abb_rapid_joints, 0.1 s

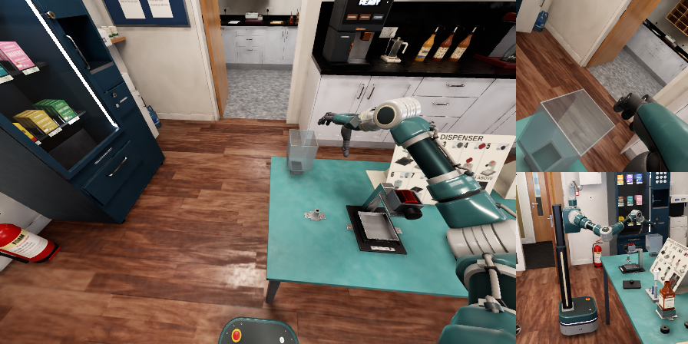R joints 61 49 -42 86 70 -64 1, 671 -228 265, 16 13 -98, 89 41 20, 96, tips 14 -35 108, 21 128 108, 4 129 110, -13 119 110, -30 114 95. Torso joints 681. Base. Camera 134 1 643, 69 5 -73, 7 -100 0
MoveAbsJ [60.9,49.0,-42.0,86.2,70.2,-63.9,0.9], vmax, fine, tool0;
g_MoveTo 96.0;
Set_thumb [14.0,-34.8,107.9];
Set_index [21.1,128.4,107.8];
Set_middle [3.9,128.5,109.8];
Set_ring [-13.1,119.5,110.4];
Set_little [-30.5,114.0,94.9];
Set_torso [681.0];
Set_base [0.0,0.0,0.0];

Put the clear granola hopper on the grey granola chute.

Set_thumb [15.4,-36.1,106.2];
Set_index [21.1,129.7,106.6];
Set_middle [3.8,130.8,108.1];
Set_ring [-12.1,130.5,104.4];
Set_little [-30.5,125.0,82.9];
Set_base [-0.3,0.1,0.0];
